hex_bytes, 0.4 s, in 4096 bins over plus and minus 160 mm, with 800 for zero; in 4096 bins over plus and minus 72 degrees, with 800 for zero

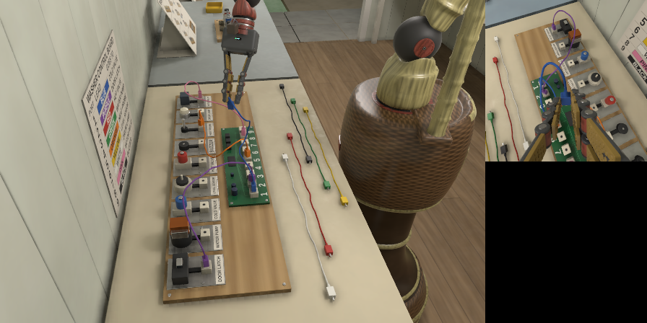R -35 542 982, -15 85 -51, -96 -2 26, 16. Base. Camera 807, -1 62 79, 100 1 0

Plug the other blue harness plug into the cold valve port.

B08844BE27679828A1FFF800800800
